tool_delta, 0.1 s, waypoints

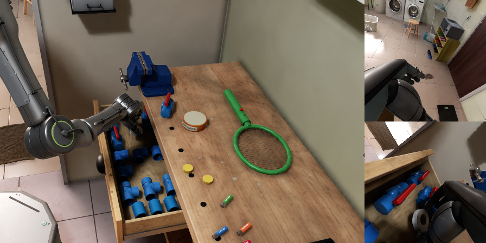R -118 986 1177, 38 91 19, -44 0 90, 27, tips 17 26 148, 18 87 149, 7 54 75, -12 51 67, -26 50 60. L -765 753 1754, 74 65 19, 41 -22 -88, 114, tips 18 13 147, 25 -124 148, 5 -124 149, -15 -125 145, -33 -123 122. Camera 1058, 4 62 78, 100 -7 0

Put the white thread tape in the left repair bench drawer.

R508499535500500499485t501513498i501488498m500499501r500500500l501499501 L500500500500500500500
